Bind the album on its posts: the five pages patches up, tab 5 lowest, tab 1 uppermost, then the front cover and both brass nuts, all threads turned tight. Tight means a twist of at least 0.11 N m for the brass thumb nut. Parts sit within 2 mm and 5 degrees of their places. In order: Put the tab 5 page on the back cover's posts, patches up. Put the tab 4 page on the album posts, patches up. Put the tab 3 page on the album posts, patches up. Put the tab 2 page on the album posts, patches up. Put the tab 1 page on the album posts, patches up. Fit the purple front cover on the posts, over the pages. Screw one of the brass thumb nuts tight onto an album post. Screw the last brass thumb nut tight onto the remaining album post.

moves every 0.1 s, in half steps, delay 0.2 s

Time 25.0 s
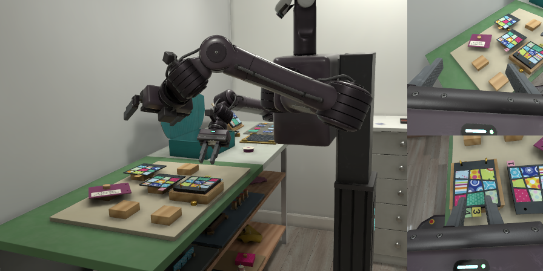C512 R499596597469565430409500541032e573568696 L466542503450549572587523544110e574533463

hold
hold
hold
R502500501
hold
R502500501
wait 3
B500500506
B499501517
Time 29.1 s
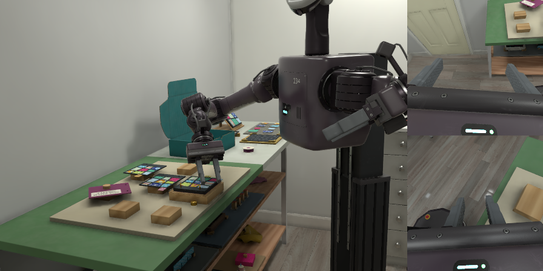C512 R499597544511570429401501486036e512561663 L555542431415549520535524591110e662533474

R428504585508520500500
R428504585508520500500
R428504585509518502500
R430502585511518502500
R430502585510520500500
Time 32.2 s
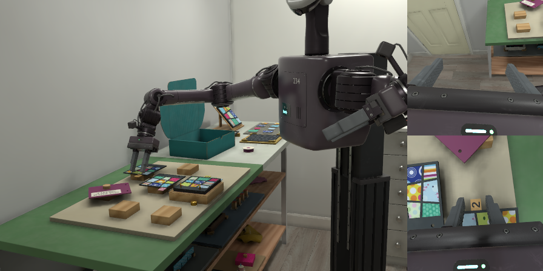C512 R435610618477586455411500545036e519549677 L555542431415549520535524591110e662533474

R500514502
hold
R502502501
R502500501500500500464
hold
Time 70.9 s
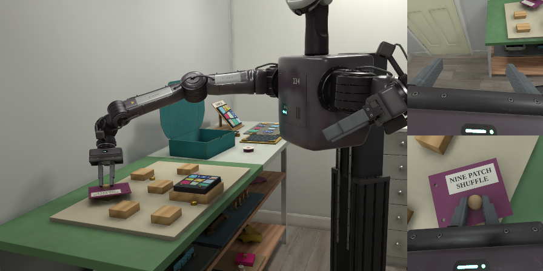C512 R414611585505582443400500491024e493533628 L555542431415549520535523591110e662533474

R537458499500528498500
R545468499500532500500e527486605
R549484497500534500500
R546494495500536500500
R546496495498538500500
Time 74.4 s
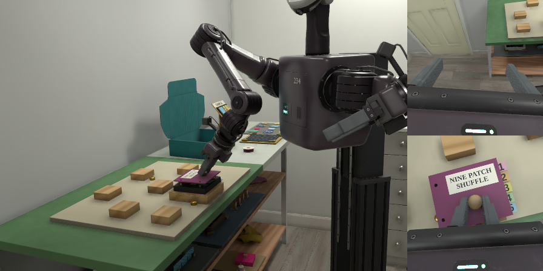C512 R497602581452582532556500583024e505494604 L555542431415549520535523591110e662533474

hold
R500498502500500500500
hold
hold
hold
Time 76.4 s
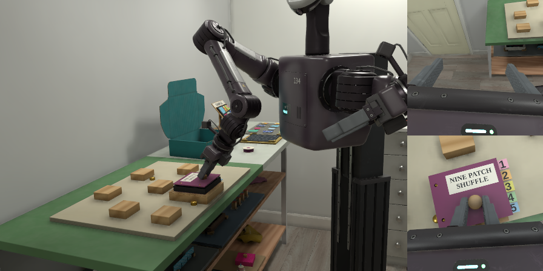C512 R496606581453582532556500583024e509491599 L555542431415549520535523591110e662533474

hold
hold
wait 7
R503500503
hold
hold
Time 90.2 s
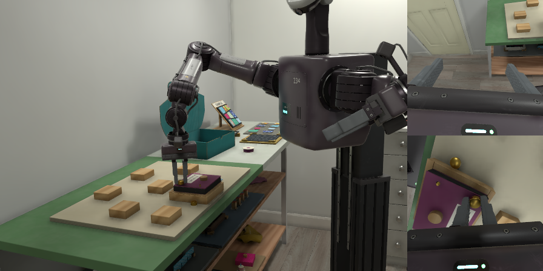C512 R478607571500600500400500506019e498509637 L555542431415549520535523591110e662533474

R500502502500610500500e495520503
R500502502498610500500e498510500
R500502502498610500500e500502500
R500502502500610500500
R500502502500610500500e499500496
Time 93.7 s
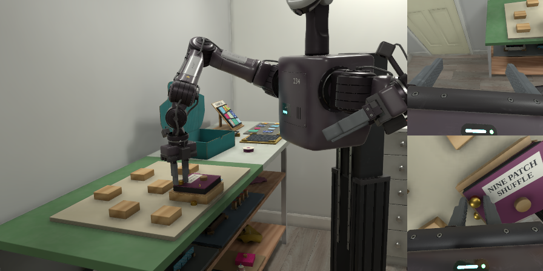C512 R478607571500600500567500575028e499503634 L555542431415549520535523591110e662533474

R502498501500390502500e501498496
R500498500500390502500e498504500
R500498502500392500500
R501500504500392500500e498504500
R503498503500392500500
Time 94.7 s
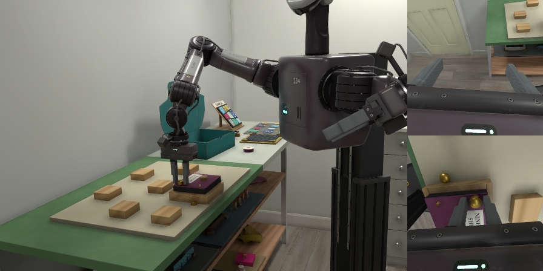C512 R478607571500600500402500521028e500502634 L555542431415549520535523591110e662533474

R500498502500390500500e498502499
R501500504500390500500
R501500504500392500500
R502498501500398500500
R502498501500438500500
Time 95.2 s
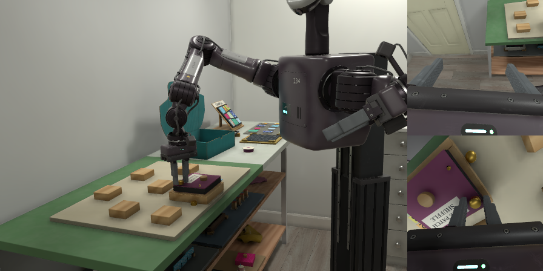C512 R478607571500600500432500426028e500501633 L555542431415549520535523591110e662533474

R500500502500480500500
hold
R501500504498500500473
hold
hold
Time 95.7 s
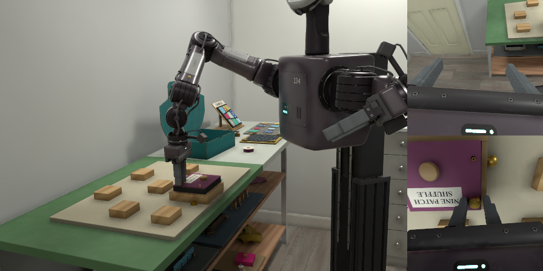C512 R478607571500600500465500406028e501499632 L555542431415549520535523591110e662533474

hold
hold
hold
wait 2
R502498501500546500500
R502498501500592500500
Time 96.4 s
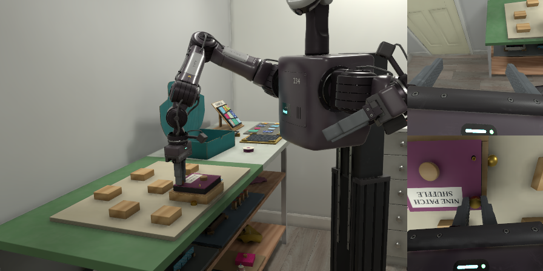C512 R478607571500600499465499406019e501499633 L555542431415549520535523591110e662533474

R500498502500608500500
R500498502500610500500
R500498502500608500500e493520506
R503498503500608498500
R502498501500610500500
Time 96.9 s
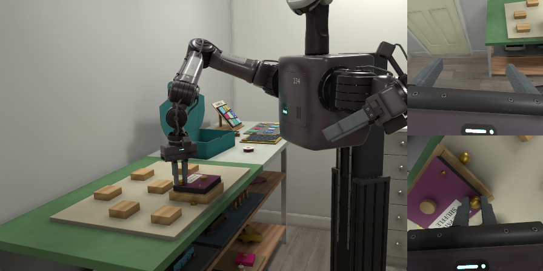C512 R478607571500600500403500476019e498505636 L555542431415549520535523591110e662533474

R500498502500608500500
R500498502500610500500e495518505
R502498501500610500500
R502498501500608500500
R503500503498608500500e497514503
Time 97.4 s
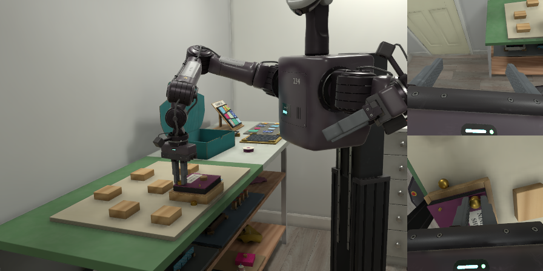C512 R478607571500600500431500572019e497511638 L555542431415549520535523591110e662533474

R503500503498608500500e501494498
R502498501500608500500
R502498501500610498500e499500496
R502498501500610498500e500498498
R502498501500610500500e499500496
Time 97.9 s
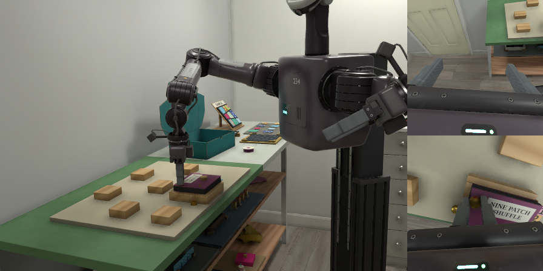C512 R478607571500600500527500596019e497513638 L555542431415549520535523591110e662533474

R502498501500608500500e500498498
R502498501500608500500
R502498501500610500500e500500498
R500500502500610498500e501494494
R500498502500608500500
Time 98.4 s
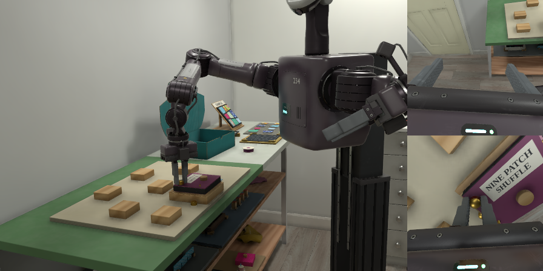C512 R478607571500600500597500525019e497513638 L555542431415549520535523591110e662533474

R502498501500608500500e500500498
R500498502498610500500e500500500
R500498502500610500500e498506500
R500498502500602500510e500498498
R500498502500562500508
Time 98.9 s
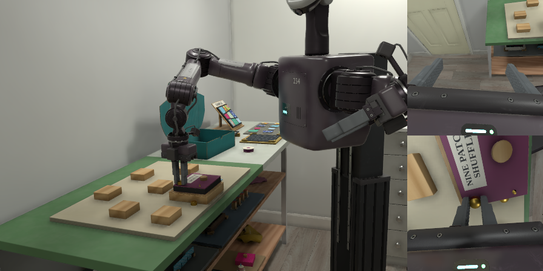C512 R478607571500600500570500429019e496514638 L555542431415549520535523591110e662533474

R500498502500522500500
hold
hold
R503500503
R503500503498492500500
R503500503498454500500e503486495
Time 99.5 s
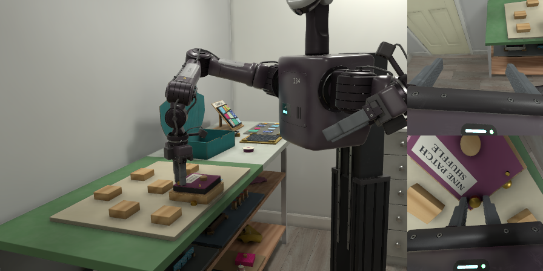C512 R478607571500600500548500412027e497513638 L555542431415549520535523591110e662533474

R500498502500412500500
R500498502500394500500
R501500504500392502500e505478488
R502498501500392502500
R502498501500392500500
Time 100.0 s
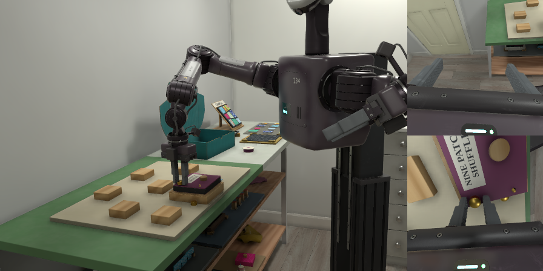C512 R478607571500600500592500460027e498508637 L555542431415549520535523591110e662533474

R501498504500390500500e507476486
R501498504500390500500
R502498501500392500500e502492493
R502500501500392500500
R501500504498390500500e500500498
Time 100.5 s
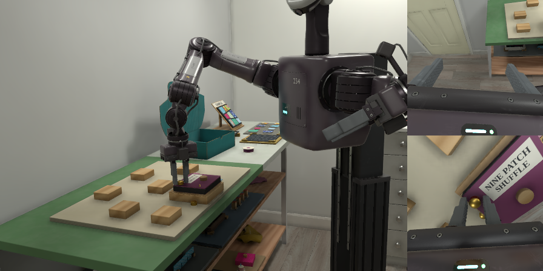C512 R478607571500600500581500559027e499503634 L555542431415549520535523591110e662533474

R501498504498390500500
R500500502500392500500e498504499
R502500501500392502500
R502498501500392502500e500502498
R500498502500390500500
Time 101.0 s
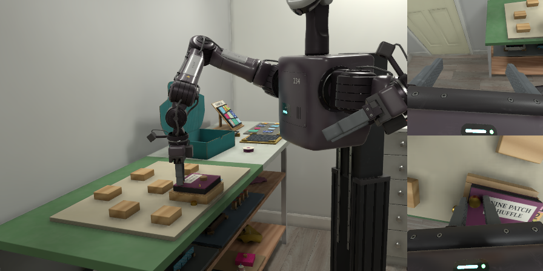C512 R478607571500600500490500599027e499502634 L555542431415549520535523591110e662533474

R501500504500392500500e498504500
R500498502498392500500
R501498504500390500500e499500496
R500498502500390500500e498504499
R502500501500392500500
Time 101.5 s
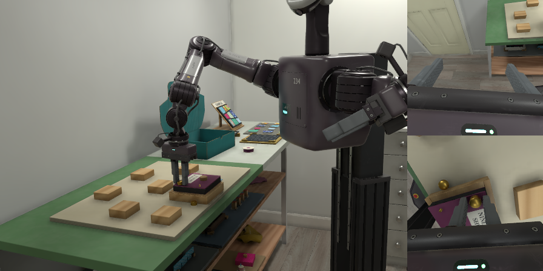C512 R478607571500600500409500541027e500502634 L555542431415549520535523591110e662533474

R502500501500392500500e500500498
R503498503500392500500e498504500
R501500504500392500500e498506500
R500498502500390500500
R500498502500398500500
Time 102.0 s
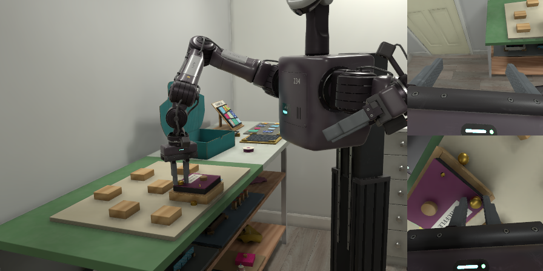C512 R478607571500600500418500442027e499503634 L555542431415549520535523591110e662533474

R500498502500436500500
hold
hold
R501500504498500500474
hold
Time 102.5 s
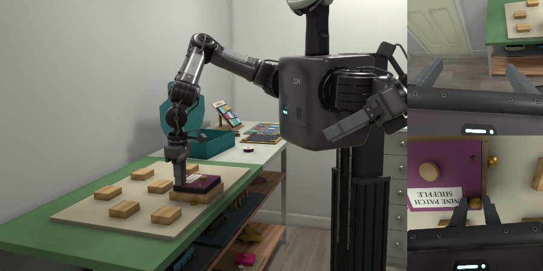C512 R478607571500600500465500406027e500500633 L555542431415549520535523591110e662534474

hold
R502498501
hold
hold
hold
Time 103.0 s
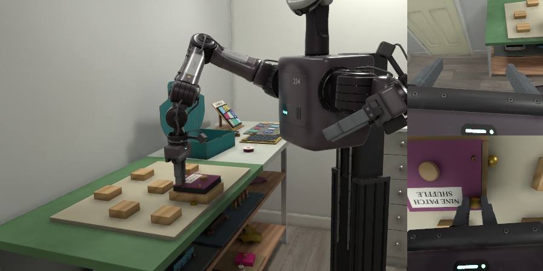C512 R478607571500600499465499406019e500500633 L555542431415549520535523591110e662534474

hold
R500498502500548500500
R500498502500594500500
R500498502500606500500
R502498501500608500500
R502498501500608500500
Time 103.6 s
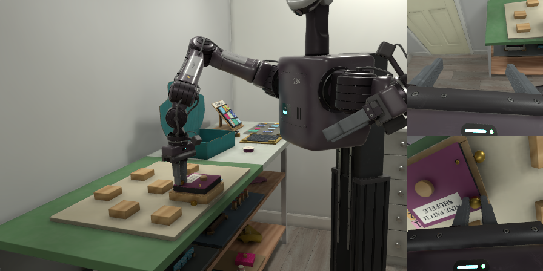C512 R478607571500600500421500439019e499504635 L555542431415549520535523591110e662534474

R503498503500608498500e495516503
R501498504500610500500
R500498502500610500500
R502498501500608498500
R502498501500608500500
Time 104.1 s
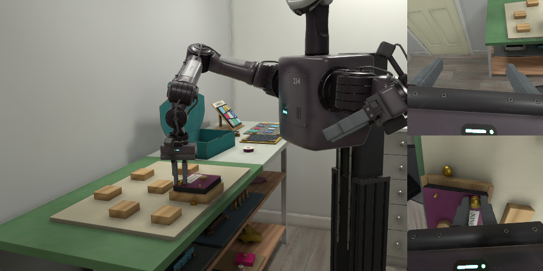C512 R478607571500600500407500538019e497510638 L555542431415549520535523591110e662533474

R502498501500610500500e498506500
R501498504498610500500e501496498
R502498501500608500500
R502498501500608500500e499498496
R501500504500608500500
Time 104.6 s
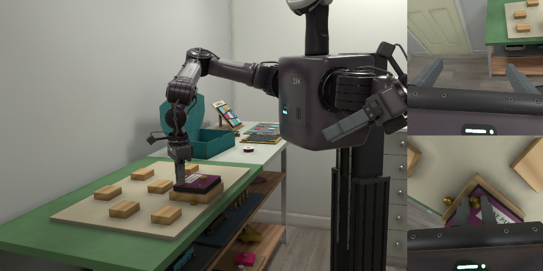C512 R478607571500600500486500599019e497513638 L555542431415549520535523591110e662534474

R502498501500610500500e498506500
R502498501500610500500e501494496
R502498501500608500500
R502498501500608500500e500500498
R501498504500610500500e500496500
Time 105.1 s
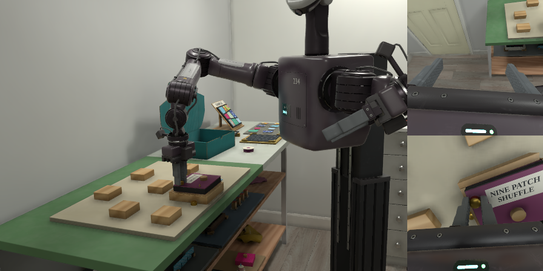C512 R478607571500600500578500562019e497513638 L555542431415549520535523591110e662534474

R501498504500610500500e500498498
R502498501500608500500e499498496
R502498501500608500500e499500496
R502498501498608500500e500500500
R500498502498610499500e500500500
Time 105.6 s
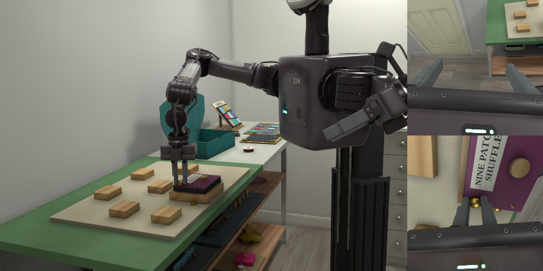C512 R478607571500600500593500464019e497513638 L555542431415549520535523591110e662533474

R501498504500602498510
R501498504500564500509
hold
R502498501
R502498501500500500500
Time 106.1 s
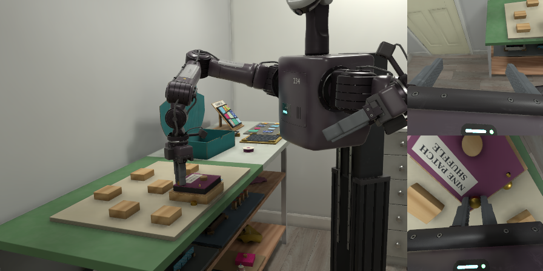C512 R478607571500600500548500412019e496514639 L555542431415549520535523591110e662533474

hold
R500500502500492500500
R500500502500454500500e502486493
R501498504500412500500
R502498501500394500500
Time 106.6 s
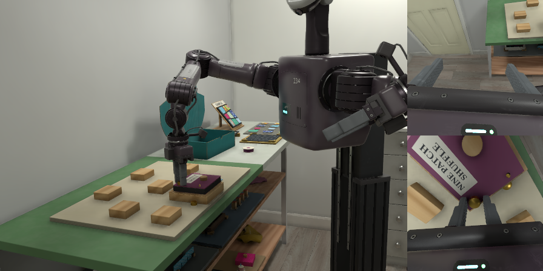C512 R478607571500600500561500420028e497513638 L555542431415549520535523591110e662533474

R502498501500392500500e504478491
R502500501498392500500
R501498504500390500500e506476490
R501500504500390500500
R500498502500392500500e507476486
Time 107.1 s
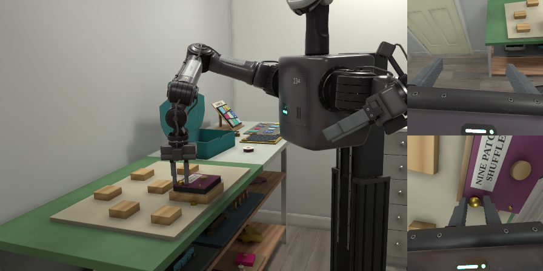C512 R478607571500600500599500511028e498507636 L555542431415549520535523591110e662533474

R502498501500392500500
R500498502499390502500
R501500504498392500500e501494496
R503500503500392500500e498504499
R500500502500392500500e498504499
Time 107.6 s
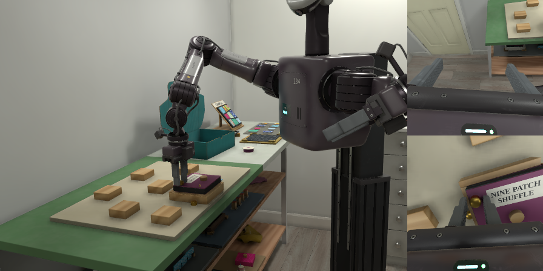C512 R478607571500600500541500591028e500502634 L555542431415549520535523591110e662533474

R500498502500390500500e498504499
R502498501500390500500
R502500501498392500500e500502500
R502498501499392502500e499504502
R501498504500392502500
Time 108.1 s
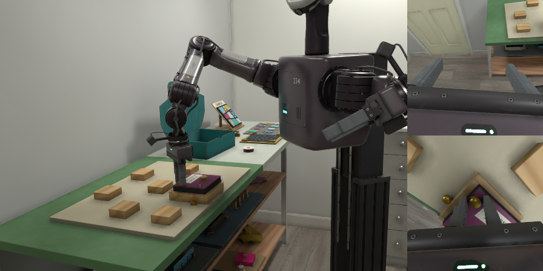C512 R478607571500600500442500581028e499503634 L555542431415549520535523591110e662533474

R500498502500390500500e499500496
R500500502500390500500
R501500504500392500500e498504500
R503498503500392500500
R501498504500390500500e498504500
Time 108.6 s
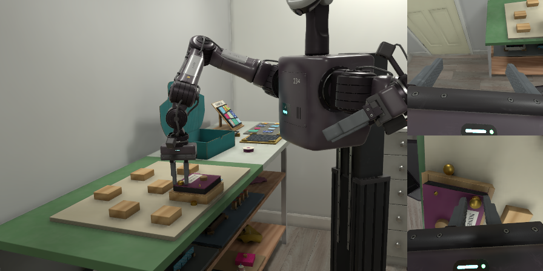C512 R478607571500600500400500491028e499502634 L555542431415549520535523591110e662533474

R500498502500390500500
R500500502500392500500
R502498501500398500500
R502498501500438500500
R500500502500480500500
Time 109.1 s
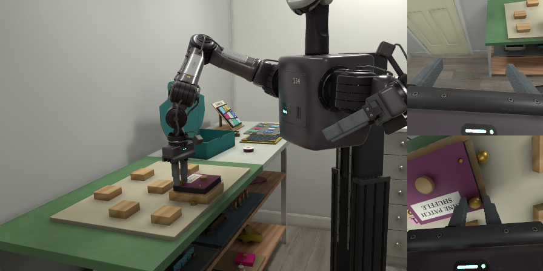C512 R478607571500600500456500410028e500500633 L555542431415549520535523591110e662533474

R501500504
R501500504500500500473
hold
hold
hold
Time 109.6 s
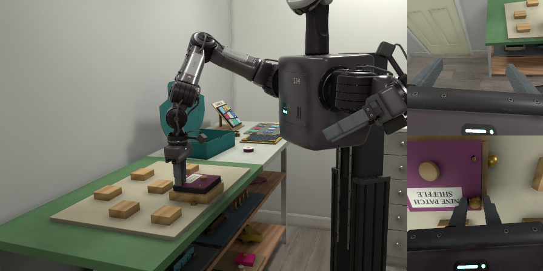C512 R478607571500600500465500406027e501499632 L555542431415549520535523591110e662533474

hold
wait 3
R502498501498546500500
R502498501498592500500
R500498502500608500500
R500500502500610500500
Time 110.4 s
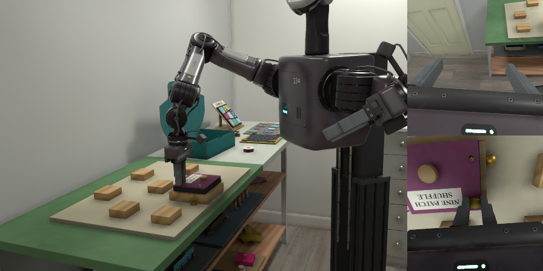C512 R478607571500600500443500418018e500502634 L555542431415549520535523591110e662533474

R502498501498608500500e494520510
R503498503498608500500
R503498503500610500500
R500500502500610500500
R500500502500608500500
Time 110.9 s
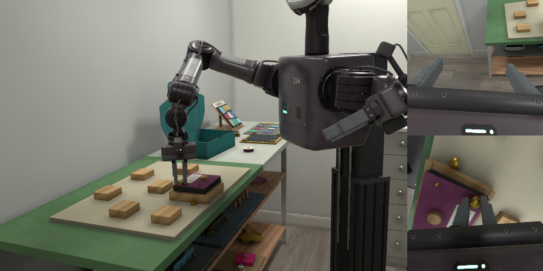C512 R478607571500600500400500507018e498508637 L555542431415549520535523591110e662533474

R500498502500608500500e497514503
R500498502500610500500
R502498501500608500500e498506499
R503498503500608500500e500500498
R503498503500610500500
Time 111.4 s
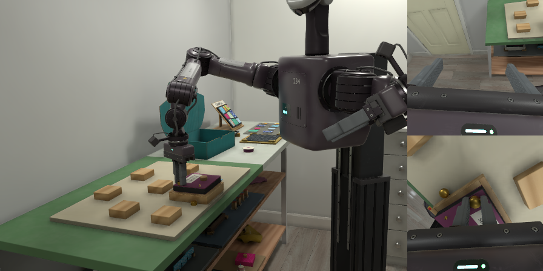C512 R478607571500600500456500590018e497513638 L555542431415549520535523591110e662533474

R503498503500610500500e500500498
R502498501500608500500e501492494
R502498501500608500500e499500496
R500498502500610498500e499500496
R500498502500610498500
